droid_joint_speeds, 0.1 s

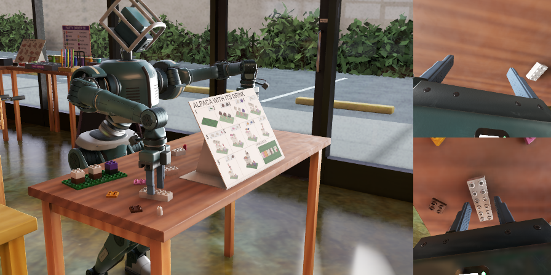R joints 99 40 -115 52 -73 79 -8, 594 -388 33, 1 -1 -100, -30 95 -1, 47. L joints 111 79 -100 113 98 -98 34, 380 382 116, 0 0 -100, 0 -100 0, 110. Torso joints 221. Base. Camera 1520 -1263 503, -62 74 -24, 77 64 1

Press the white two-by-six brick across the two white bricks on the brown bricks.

[-0.09, -0.01, 0.00, -0.01, -0.01, -0.08, 0.00, 0.57, 0.00, 0.00, 0.00, 0.00, 0.00, 0.00, 0.00, 0.00, 0.000, 0.000, 0.000, 0.00]
